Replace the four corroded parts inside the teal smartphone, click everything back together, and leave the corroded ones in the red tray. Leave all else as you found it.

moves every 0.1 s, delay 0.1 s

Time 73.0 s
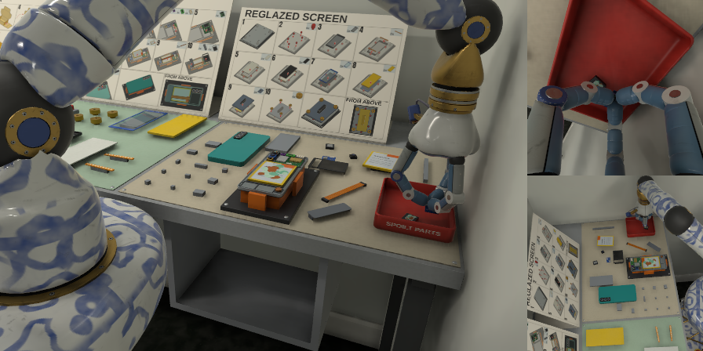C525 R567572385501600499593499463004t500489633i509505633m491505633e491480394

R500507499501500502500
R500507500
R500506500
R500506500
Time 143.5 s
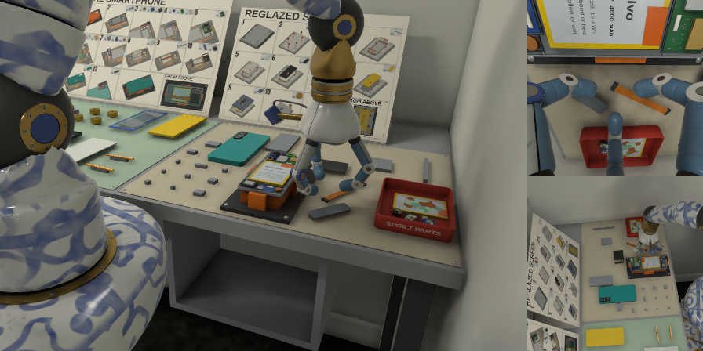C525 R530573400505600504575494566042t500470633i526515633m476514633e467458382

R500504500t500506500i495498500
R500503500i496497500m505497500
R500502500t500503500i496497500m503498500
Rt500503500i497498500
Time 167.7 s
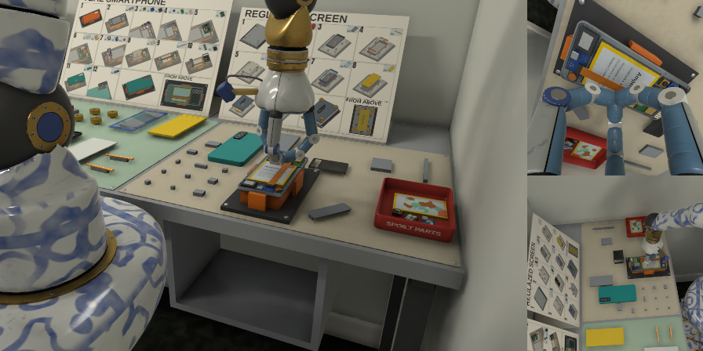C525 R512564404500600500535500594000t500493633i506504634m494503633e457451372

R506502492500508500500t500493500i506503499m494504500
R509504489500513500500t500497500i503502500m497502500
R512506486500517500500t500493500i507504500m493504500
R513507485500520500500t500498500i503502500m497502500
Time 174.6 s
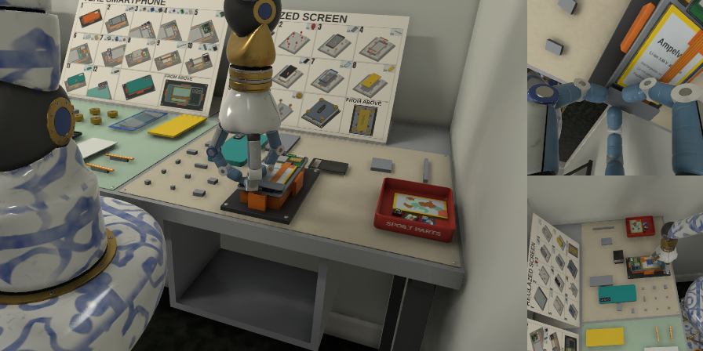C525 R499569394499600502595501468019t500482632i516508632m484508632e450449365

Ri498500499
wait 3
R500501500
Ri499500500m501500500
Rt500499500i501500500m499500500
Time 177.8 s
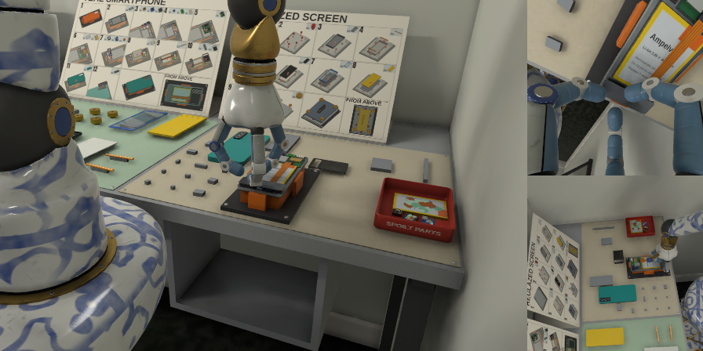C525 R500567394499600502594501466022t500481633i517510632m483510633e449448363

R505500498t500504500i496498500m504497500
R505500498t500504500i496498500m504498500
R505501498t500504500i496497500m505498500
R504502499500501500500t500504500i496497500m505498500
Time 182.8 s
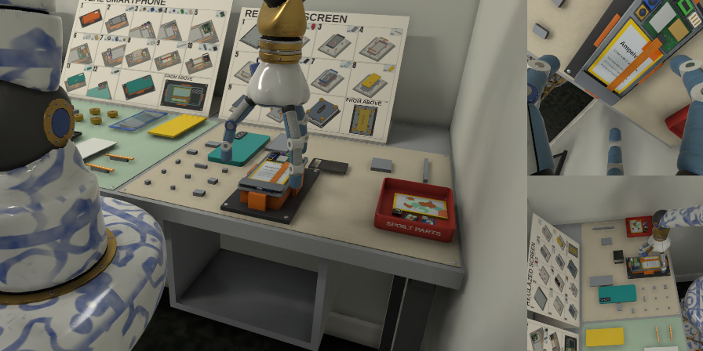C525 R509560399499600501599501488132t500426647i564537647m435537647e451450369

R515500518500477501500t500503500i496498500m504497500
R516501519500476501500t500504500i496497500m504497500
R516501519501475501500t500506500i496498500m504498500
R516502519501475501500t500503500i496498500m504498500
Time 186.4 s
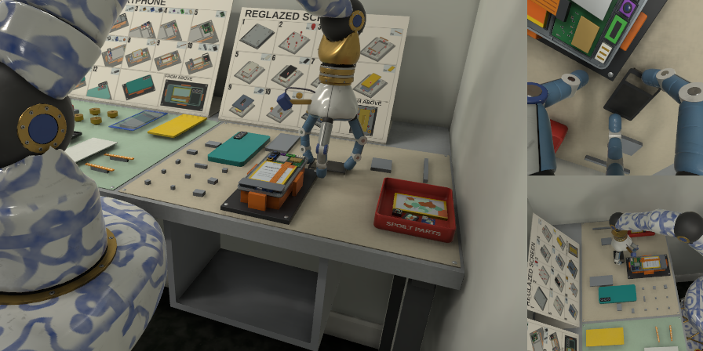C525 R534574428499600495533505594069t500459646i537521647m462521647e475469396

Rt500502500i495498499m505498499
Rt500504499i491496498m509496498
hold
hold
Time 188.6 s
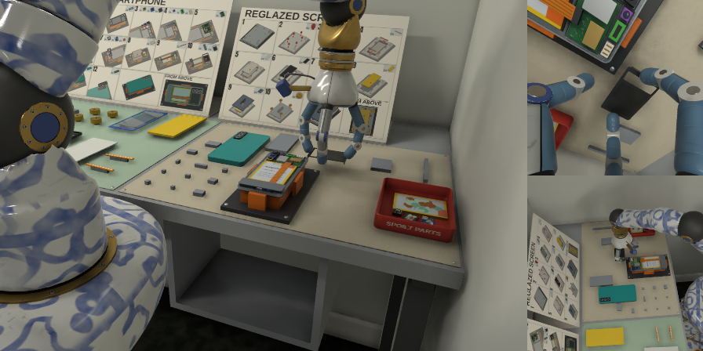C525 R533567428499600495533505594063t500465645i537518647m462518647e472466394

R462484479499500500500
R460496478
R469505482498501501500
R482510488
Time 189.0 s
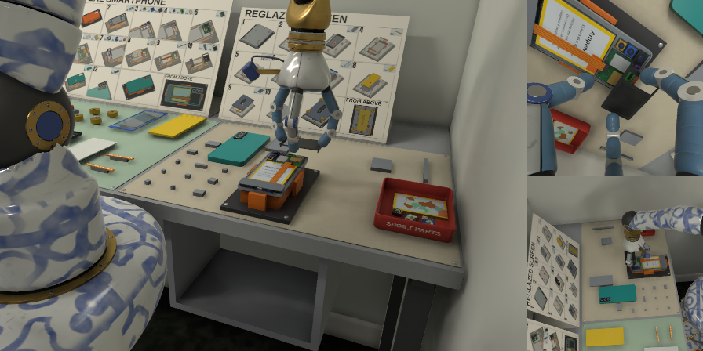C525 R518560420499600495533505594063t500465645i537518647m462518647e461456383

R492508495499500501500
hold
R499500500
hold
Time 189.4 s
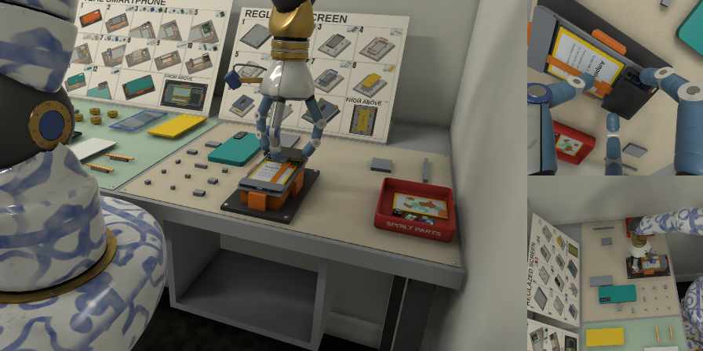C525 R513563417499600494533506594063t500465645i537518647m462518647e459455381

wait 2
R501502500
R501503500
R500503500
R500502500
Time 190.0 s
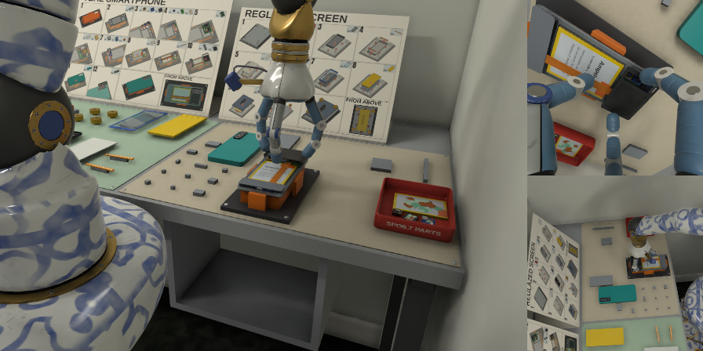C525 R513564417498600494533506594063t500465645i537518647m462518647e459455381

R500502500
hold
R500501500
R500501500
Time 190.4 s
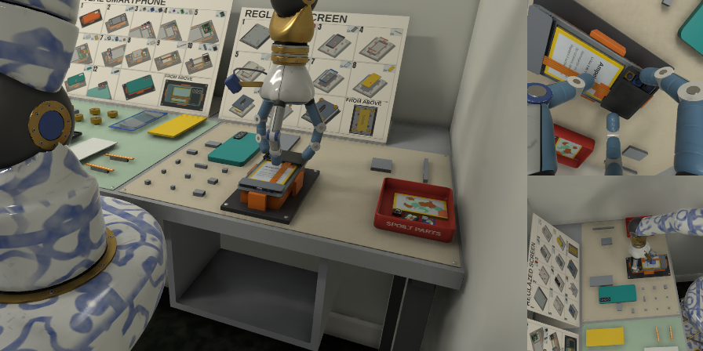C525 R513565417498600494533506594063t500465645i537518647m463518647e460455382

Rt500497500i494500499m506500499
Rt500492501i499503500m501503500
Rt500489501i503505500m497505500
R500500500t500491501i504505500m496505500
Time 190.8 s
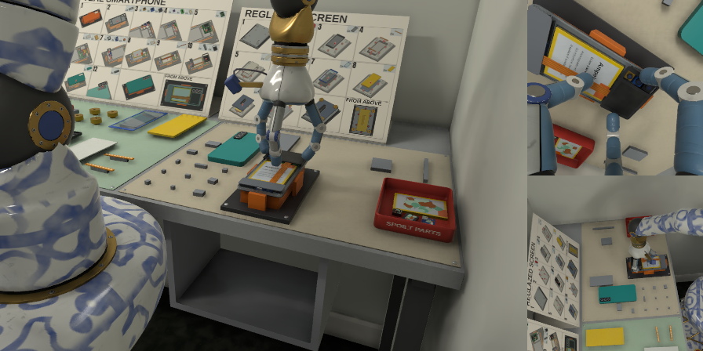C525 R513565417498600494533506594065t500462646i537518647m463518647e460455382

Ri504505500m496505500
Rm498502500
Ri501501500
hold
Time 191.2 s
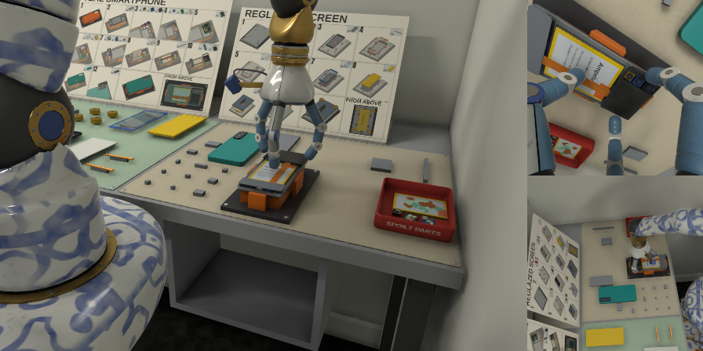C525 R513565417498600494533506594078t500453647i541524647m459524647e460455382

R500499500i500499500
hold
R500498500
R500497500
R500496500i499500500
R500496500
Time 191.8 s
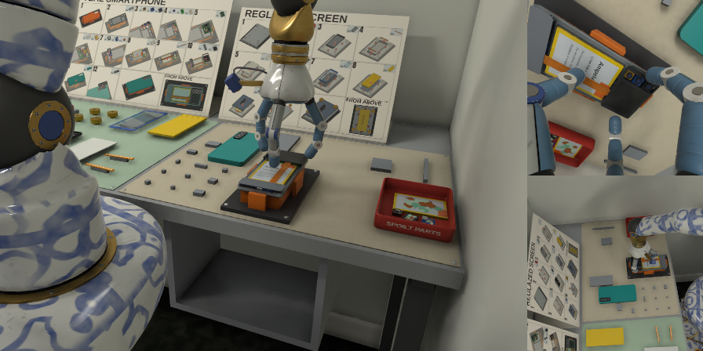C525 R513564417498600494533506594078t500453647i541523647m459524647e460455382

hold
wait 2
R500499500t500501500i499499500m501499500
Rt500505499i494497499m506496499
R500499500t500502500i498499500m502499500
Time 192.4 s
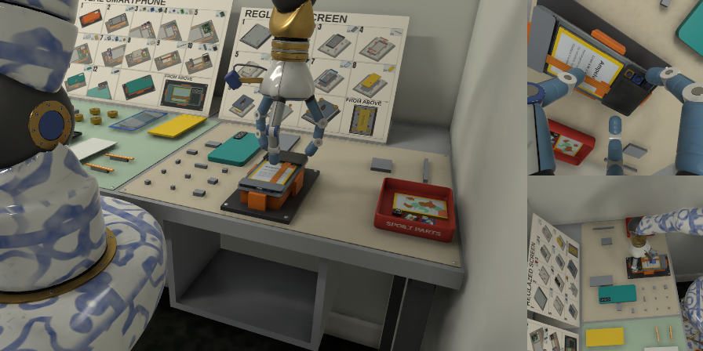C525 R513563417498600494533506594078t500453647i541523647m459524647e459455381

R501498501
R501498502501501500500t500504500i495497500m505497500
R502499503t500502500i498499500m502499500
R502500503501500500500t500505500i496498500m504497500
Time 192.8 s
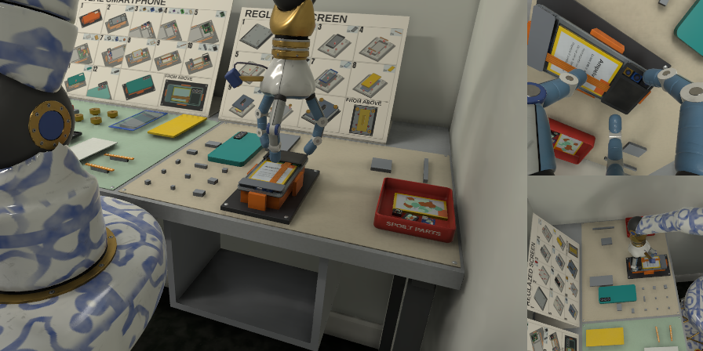C525 R513562417498600494534506594071t500456646i538522647m462522646e459455381

R502500504501500500500t500505500i496498500m504498500
R502500504502500499500
R502501503t500505500i496498500m504498500
R502501503501500500500t500505500i496497500m504498500
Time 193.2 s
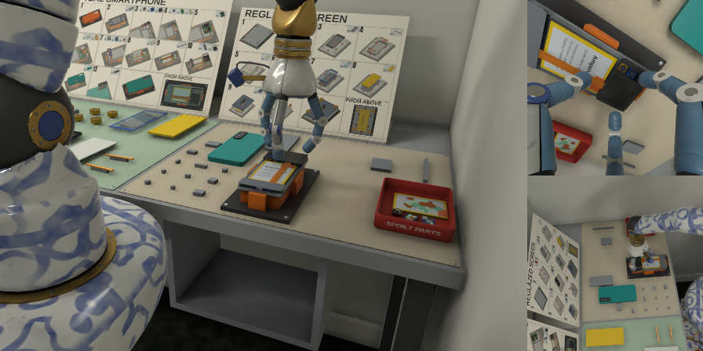C525 R514562419499600496534504594060t500462646i533519646m467519646e460455381

R502501504502500500500i496497500m504498500
R502502503t500504500i496498500m504498500
R502502503501501499500t500504500i496498500m504498500
R502502503501501499500t500504500i496498500m504498500
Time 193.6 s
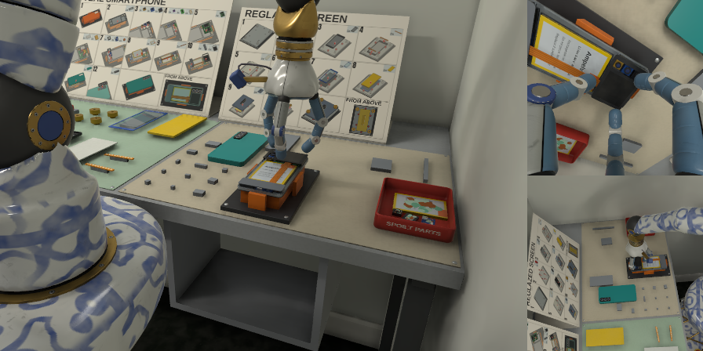C525 R515563420499600498534502594050t500467646i529516646m471517646e460456382

R501501502t500504500i496498500m504497500
R500501501t500504500i496498500m504497500
R500501501t500504500i496498500m504497500
R500501500t500504500i496498500m504498500
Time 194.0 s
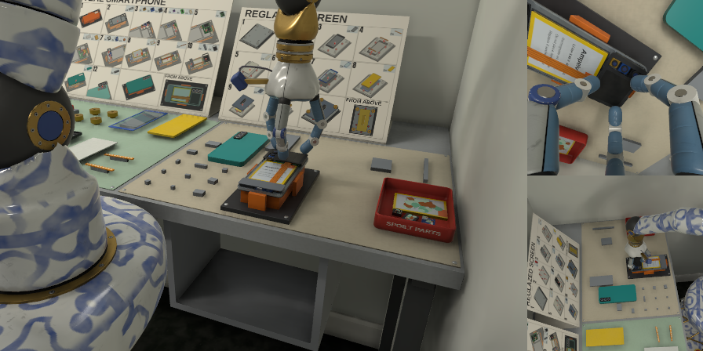C525 R515564422500600499535501594040t500472646i524514646m476514646e461456383

R500502500t500501500i499499500m501500500
R500503500t500504499i495497498m505497498
R500503500t500501500i499499500m501499500
R500504499t500502499i497498499m503498499
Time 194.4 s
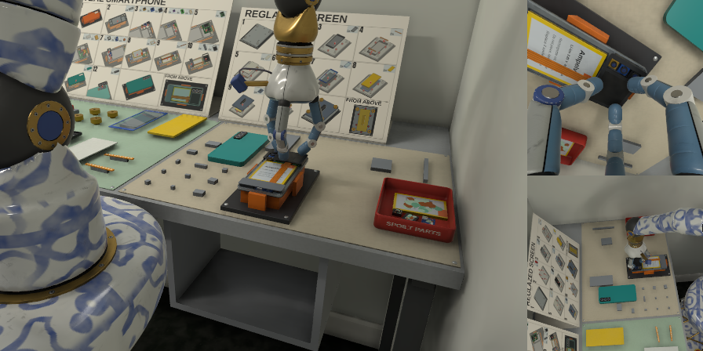C525 R515565422500600499535501594033t500476646i521512646m479512646e461456383

R500505499t500505498i493496497m507496497
R500506499t500509497i488493495m512493495
R500507500500500500500t500509497i488493495
R501507501t500506498i494496498m506496498
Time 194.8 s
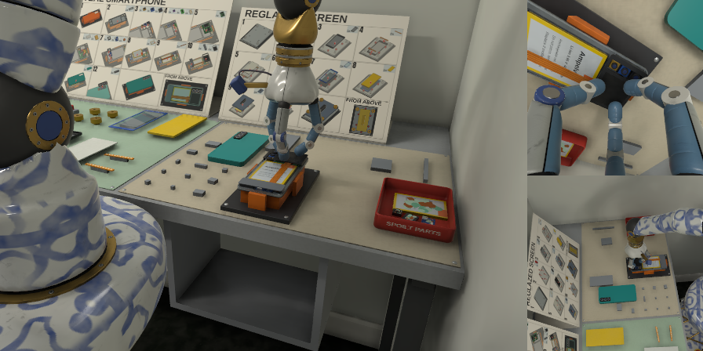C525 R515566421500600499535501594020t500479644i515509643m486509643e461456383

R501507502t500501500i504502502m496502502
R502508502t500496504i511506506m489506506
Rt500495504
Rt500495505i511507506m488507506
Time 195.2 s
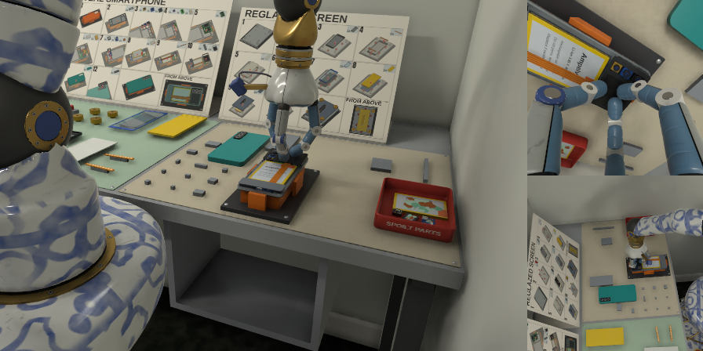C525 R515566421500600499535501594012t500481644i510506642m490506642e461456384

R501501501500500500500t500494504i511507505m488507505
Ri512507505m488508505
Rt500494502i510506503m490507503
Ri508505503m492506503
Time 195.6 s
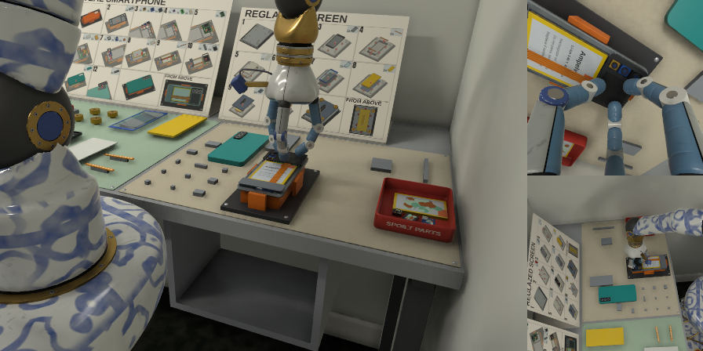C525 R515565422500600499535501594026t500479647i518510646m482510646e461456383

Ri507505503
R500503499
R500498499
R500493500m494502502
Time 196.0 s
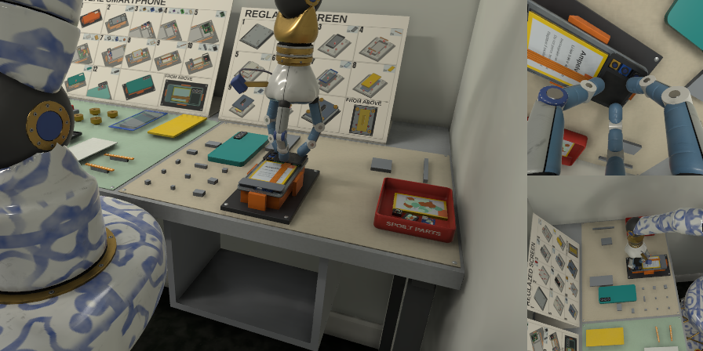C525 R515565421500600499535501594031t500477648i520512647m479513647e461456383

R500489500t500502498i502501500m499499500
R500489500t500503498i496497498m505496498
Rt500503498i494496498
Rm505497498
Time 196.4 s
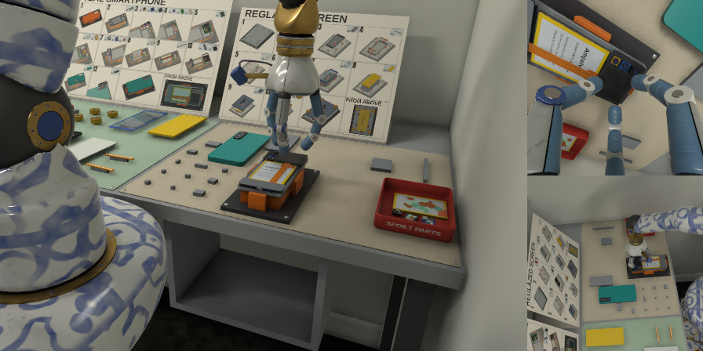C525 R515561421500600499535501594038t500476647i525515648m475514648e460455381

Rt500501500i497498499
hold
Rt500498500i502501499m498501500
R500499501i502501500
R499499501t500496500i503502500m497502500
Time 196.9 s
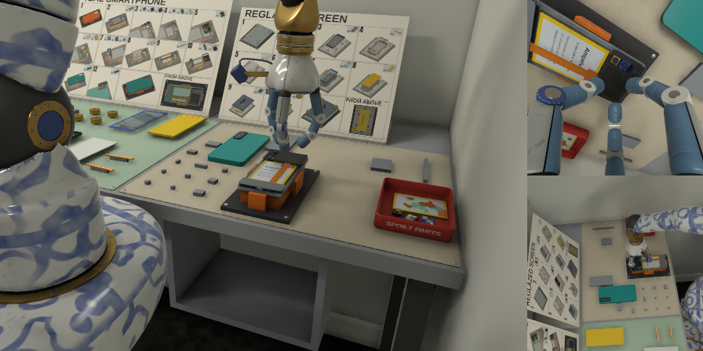C525 R515561421500600499535501594031t500476647i520512646m479512646e460455381

R498500503500498500500t500496500i503502500m497502500
R497500504500496500500i504502500m497502500
R496500505500494500500t500496500i504502500m496502500
R495500506500493500500m497502500
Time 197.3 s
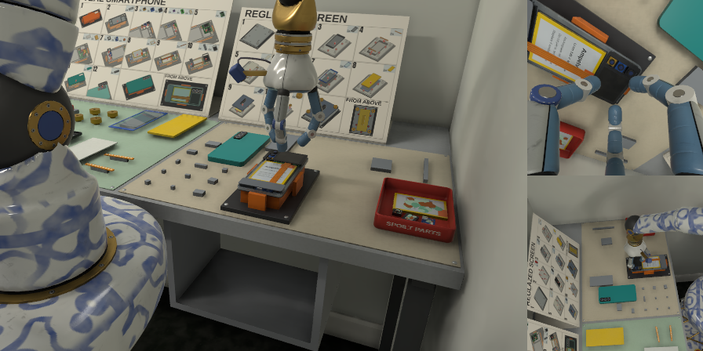C525 R514561423500600499531501595039t500472647i524514647m476514647e460455381

R494500508500491500500t500495500i504502500m496503500
R493500509500489500500t500497500m497502500
R493501509500488500500t500495500i505503500m495503500
R492501510500487500500t500497500i503502500m497501500
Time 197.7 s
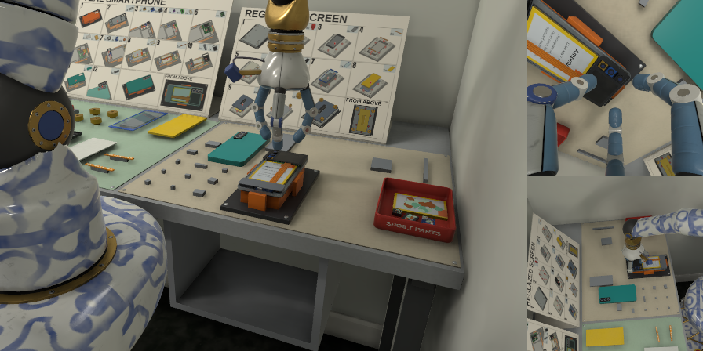C525 R512561426500600499516501599048t500467647i528516647m472516647e459455382

R491501511500486500500t500494500i505503500m495503500
R491502512500485501500t500497500i503502500m497501500
R491502512501483501500t500494500i505503500m495503500
R491502512501483500500t500497500i503502500m497502500
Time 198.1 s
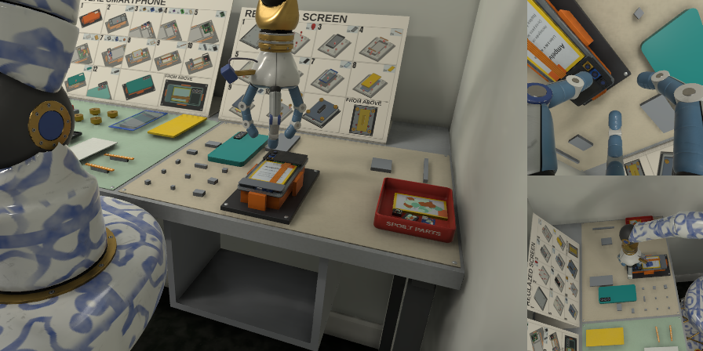C525 R508562431500600499494501600059t500462647i532519647m468519647e459456383

R490502512500483500500t500494500i505503500m495503500
R489502513500482500500t500498500i503502500m497502500
R490502514501481500500t500494500i506503500m495503500
R490503514501481500500t500497500i503502500m497502500
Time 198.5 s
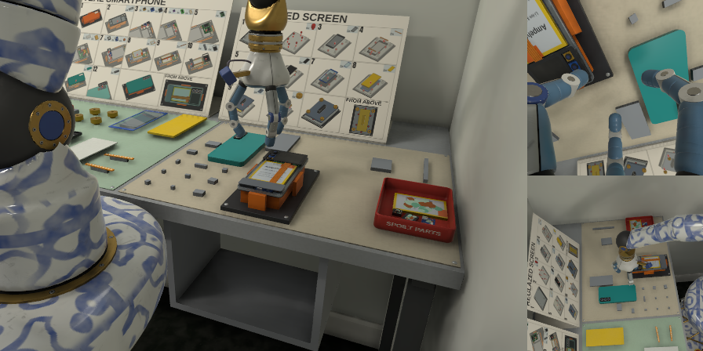C525 R503563437500600499467501594069t500457647i537521647m463521647e459456385

R490504513500482500500t500494500i506503500m494503500
R489504513500482501500t500497500i502501500m497502500
R489503513500482501500t500494500i505503500m494503500
R490503513501482500500t500497500i503502500m497502500
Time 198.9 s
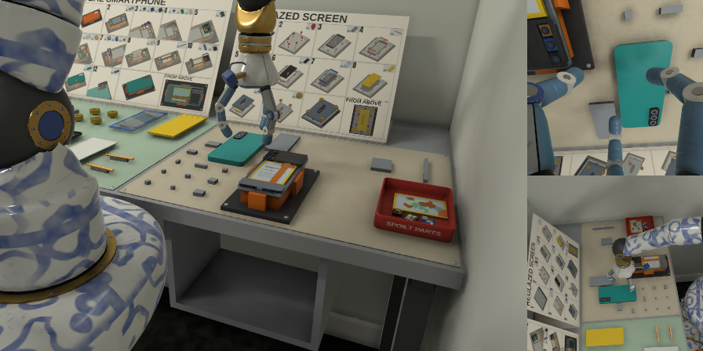C525 R498564443500600499441501581079t500452647i541524647m459524647e459458387

R490504513501483500500t500494500i506504500m494503500
R491505512500484500500t500497500i503502500m498501500
R491505511500484500500t500494500i506503500m495503500
R491504511501485500500t500497500i503501500m497502500
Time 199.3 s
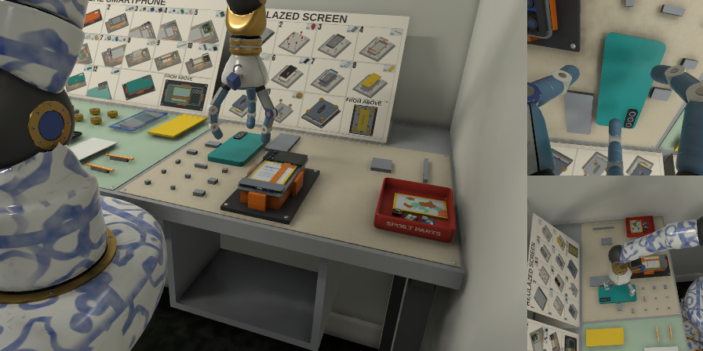C525 R494566449500600499422501563090t500447647i546527647m454526647e460459390

R493504510501486500500t500494500i506503500m494504500
R493505509500488501500t500497500i502502500m497502500
R494505508500490501500t500494500i506503500m494503500
R494506508500491500500t500498500i502501500m498501500
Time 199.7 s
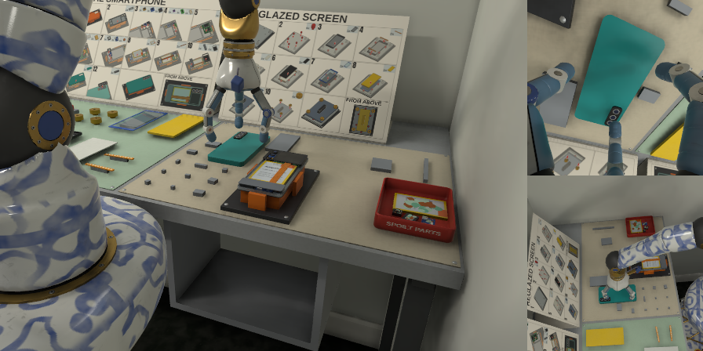C525 R491568453500600499411500546101t500441647i551529647m449529647e461461392

R495506506500492500500t500494500i506503500m494503500
R496505504500494500500t500498500i502501500m498501500
R498505502501496500500t500493500i506504500m494504500
R499505502
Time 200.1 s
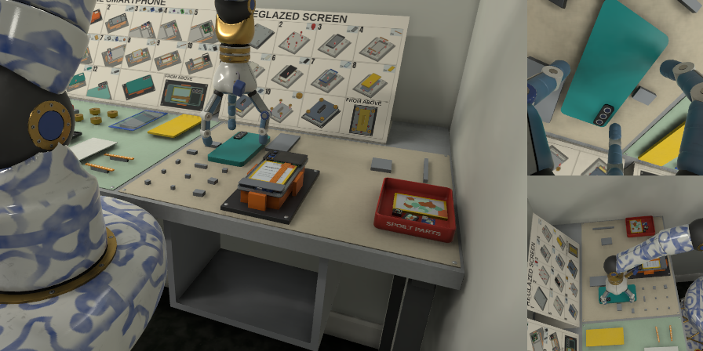C525 R489571456500600500407500536111t500437647i555532647m445532647e461462394

R499503501t500495500
R500501500500500500500
R500500500
R500500500
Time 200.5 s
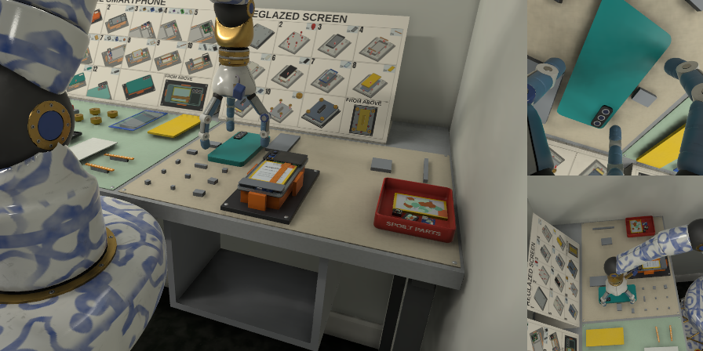C525 R489572456500600500406500535121t500431647i559534647m441534647e462463395

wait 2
R500502500
R500504501
R500507501
R500508500
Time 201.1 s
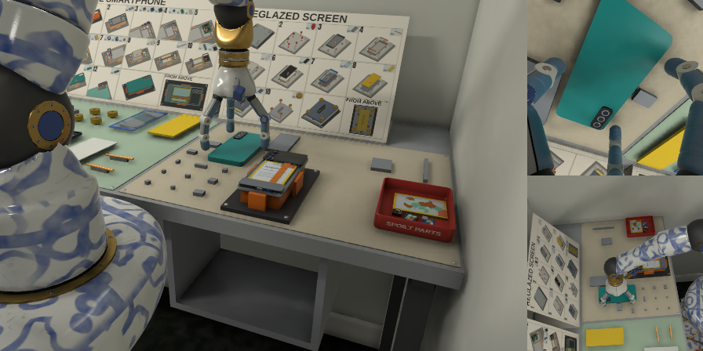C525 R489573456500600500406500535121t500431647i559534647m441534647e462463395

R500506499
R500504500
hold
R500501500
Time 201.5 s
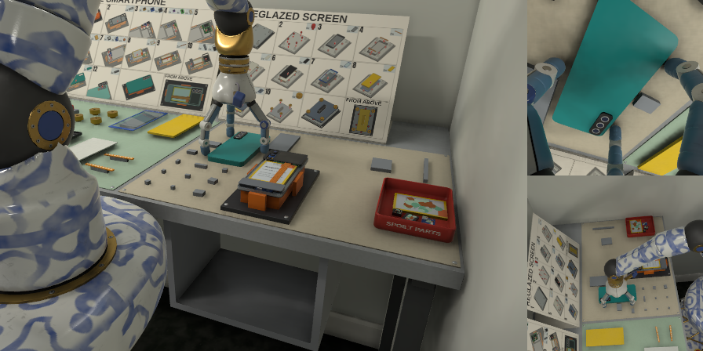C525 R489576456500600500406500535121t500431647i559534647m441534647e462464397

Rm499500500
Rt500507500i497498500m503498500
Rt500506500
hold
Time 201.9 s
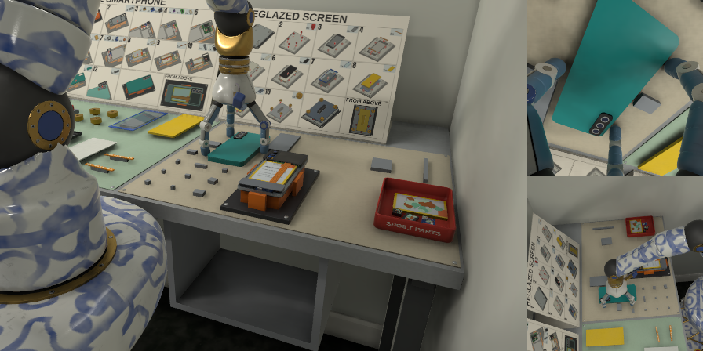C525 R488576456500600500406499535118t500434647i558534647m441534647e462464397

Ri496498500m504497500
Ri496498500
Rt500501500i496498500m504497500
Rt500502500i496498500m505497500
Rt500503500i496497500
Rt500503500i496497500m505497500
Rt500501500i495497500m505497500
Rt500498500m506497500
Ri495497501m501500501
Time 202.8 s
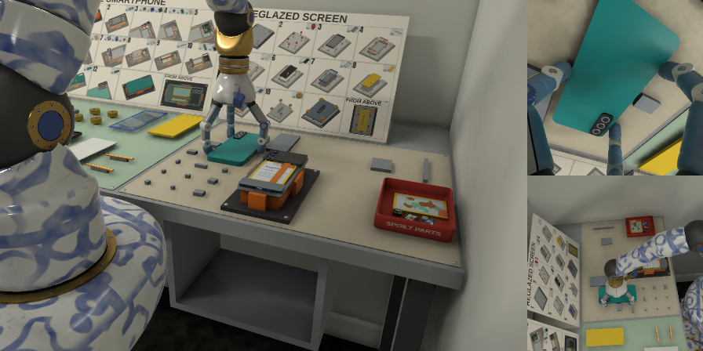C525 R488576456500600500406499535106t500438647i552531646m447530646e462464397

Ri495497501
Ri495497500
hold
hold
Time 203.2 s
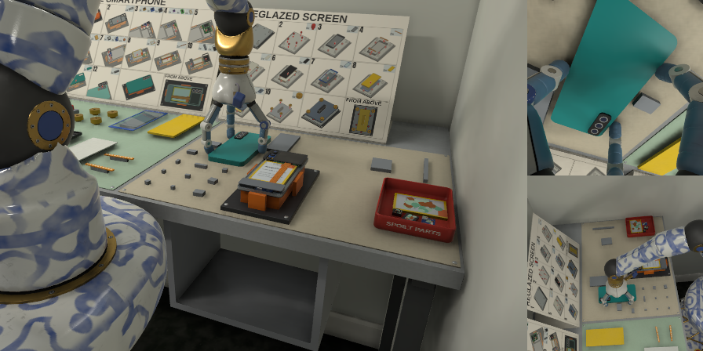C525 R488576456500600500406499535104t500436647i549529647m449530647e462464396

Ri496497500m499500500
Ri496497500
hold
Ri496497500
Ri496497500
Ri496497500
Ri496497500
Ri496497500
